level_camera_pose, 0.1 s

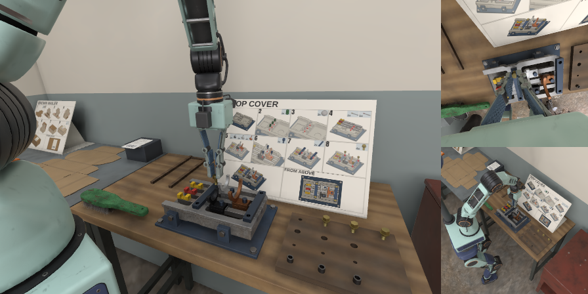R -31 262 543, -1 100 -1, 92 0 -40, 12. Base. Camera 360, -2 34 94, 100 6 0
R492565386499600499592500460012 B500500500

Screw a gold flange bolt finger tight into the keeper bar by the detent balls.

R492567386499600499591500460008
